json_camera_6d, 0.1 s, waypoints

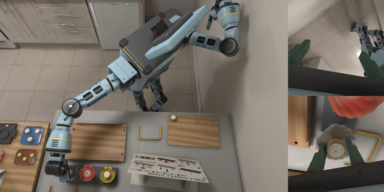R -439 451 1183, 2 45 89, 39 82 -42, 43. L 475 -496 1367, 1 45 89, -73 62 -30, 110. Base. Camera 1378, -2 -45 -89
{"right": {"position": [-0.439, 0.451, 1.183], "rotation": [0.922, -0.356, 0.153, 0.387, 0.820, -0.422], "gripper": 0.043}, "left": {"position": [0.475, -0.496, 1.367], "rotation": [0.685, 0.650, -0.330, -0.729, 0.615, -0.300], "gripper": 0.110}, "base": [0.000, 0.000, 0.000]}

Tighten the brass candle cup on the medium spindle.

{"right": {"position": [-0.439, 0.451, 1.183], "rotation": [0.396, -0.824, 0.404, 0.918, 0.346, -0.195], "gripper": 0.043}, "left": {"position": [0.474, -0.497, 1.367], "rotation": [0.686, 0.643, -0.342, -0.728, 0.619, -0.296], "gripper": 0.110}, "base": [0.000, 0.000, 0.000]}
